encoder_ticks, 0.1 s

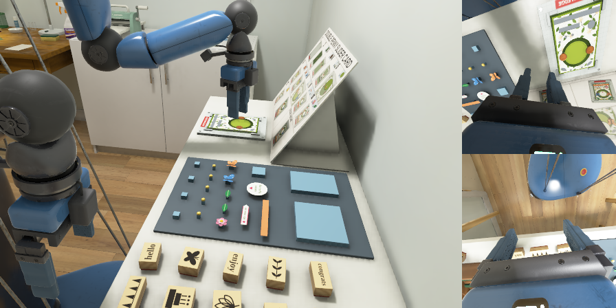R joints 0 -30 130 0 -105 0, 230 -216 869, -8 0 -100, 0 100 0, 94. L joints 7 3 107 0 -109 -37, 450 259 898, 2 1 -100, 50 87 2, 34. Torso joints 741. Base. Camera 461 -508 1226, -3 86 -52, 100 6 4
2050,1705,3529,2048,855,2048,94,2123,2084,3268,2045,805,1633,34,741,0,0,2048

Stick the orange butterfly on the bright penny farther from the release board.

2051,1704,3529,2048,855,2047,94,2088,2082,3286,2047,789,1566,34,741,0,0,2048
